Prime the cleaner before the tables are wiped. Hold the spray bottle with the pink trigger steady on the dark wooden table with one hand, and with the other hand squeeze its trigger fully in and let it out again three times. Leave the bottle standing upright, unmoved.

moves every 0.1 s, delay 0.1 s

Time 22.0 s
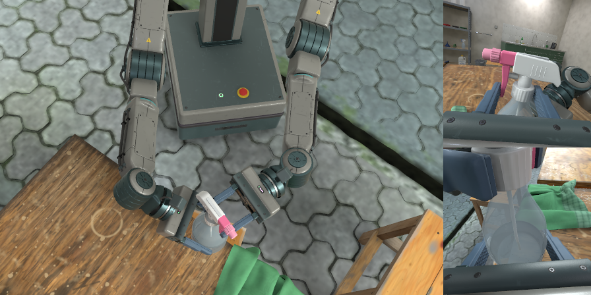C565 R520763314582550471467500406080e473757418 L515734312418500442442493581051e576739434

L501498503500500500490
L501498503500500500490
L501498503500500500490
hold
hold
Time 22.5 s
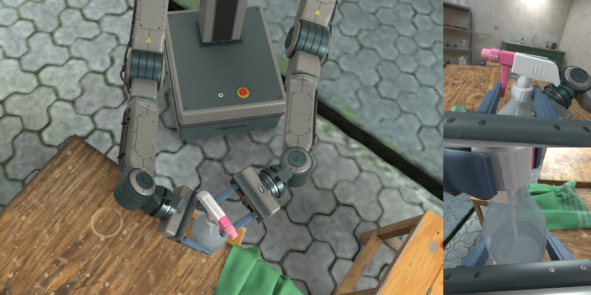C565 R520763314582550471467499406080e473757418 L515734312419500442442493581051e575740434

hold
hold
L503498499500500500525
L505498497
L506498496
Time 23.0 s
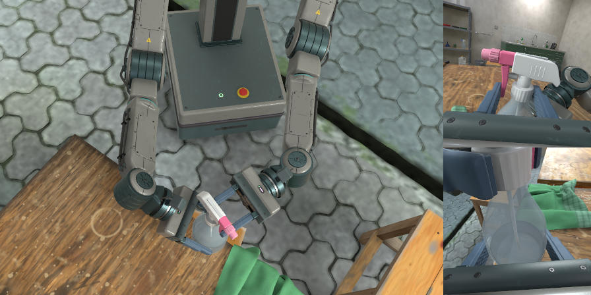C565 R520763313582550471467500406080e473757418 L515734312418500442443492581051e576739434

L503499499
hold
hold
hold
hold
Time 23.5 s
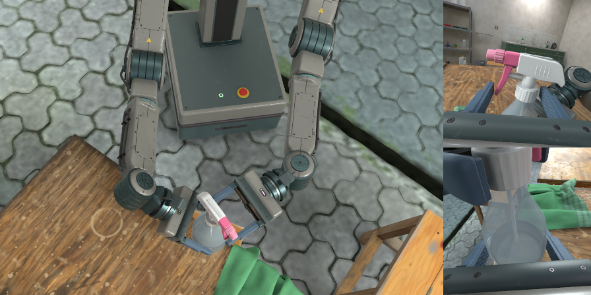C565 R520763313582550471467500406080e473756418 L516734311418500442442493581075e577736432

hold
L499498506499500500460
L497497509500500500460
L496498509500500500460
hold
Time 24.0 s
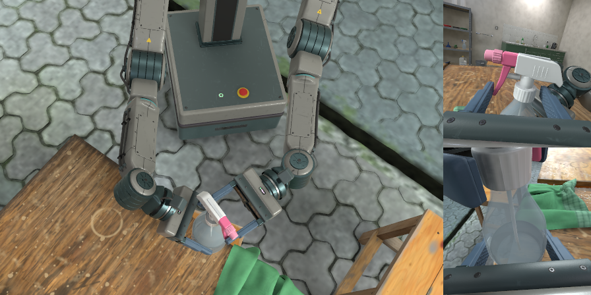C565 R520763314582550471467499406080e473757418 L516734312419500442442493581076e576738433

L499499505500501500460
L501498503500500500490
L501498503500500500490
L501498503500500500490
L501498503500500500490
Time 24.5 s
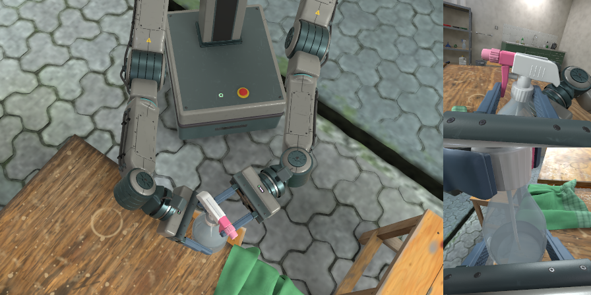C565 R520763314582550471467499406080e473757418 L515734312419500442442493581051e575740434

hold
hold
hold
hold
L503499499500501500534
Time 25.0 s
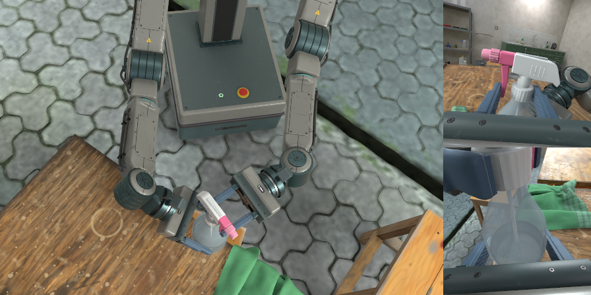C565 R520763314582550471467499406080e473757418 L515734312419499442442493581050e575740434

L505499496
hold
hold
hold
hold
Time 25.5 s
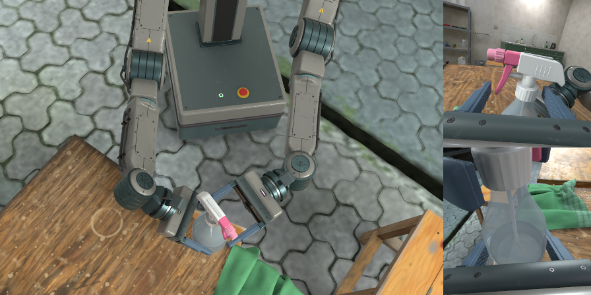C565 R520763313582550471467500406080e473757418 L516734311418500443443493582084e577736432

hold
hold
hold
L509497508
L518498515
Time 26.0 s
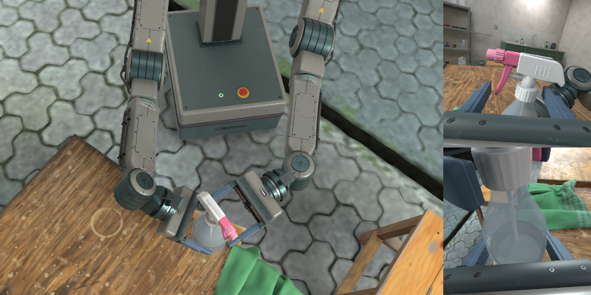C565 R520763313582550471467500406080e473757418 L516734311418500443443493582084e577736432

L528498523
R500497501 L533498527
R497491502500502500500 L535497531
R492484504500504500500 L535496533
R482482507500510500500 L535495537
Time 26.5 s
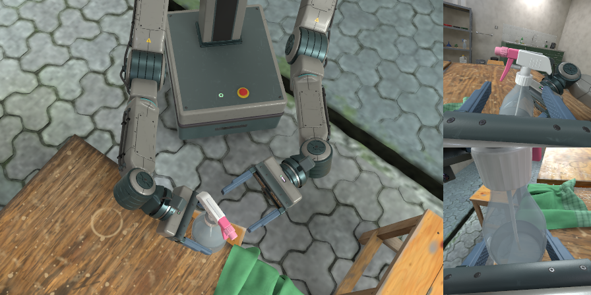C565 R519762313581550470466500406080e473757418 L529734320418500442443493582084e579753439

R473486510500516500500 L533492540
R467492512500521500500 L532491541
R466495513500523500500 L532491541
R465496513499523500500 L532491541
R466497512499523500500 L532492541
